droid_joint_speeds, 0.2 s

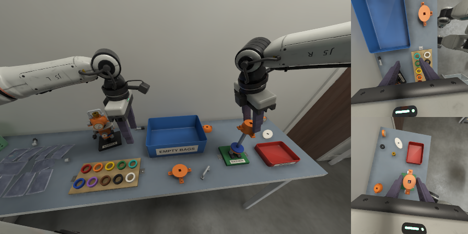R joints 125 15 -126 84 -72 85 125, 533 -188 219, 14 -38 -92, -94 -35 0, 47. L joints 101 57 -90 112 -82 96 -16, 419 259 177, 0 0 -100, -94 -33 0, 67. Torso joints 345. Base. Head 13 40. Camera 153 19 524, 74 17 -64, 23 -97 0

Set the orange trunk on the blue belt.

[-0.11, -0.01, -0.05, 0.05, -0.08, -0.12, 0.09, 0.74, 0.00, 0.00, 0.00, -0.01, 0.00, 0.00, 0.00, 0.47, 0.000, 0.000, 0.000, 0.00, 0.00, 0.00]
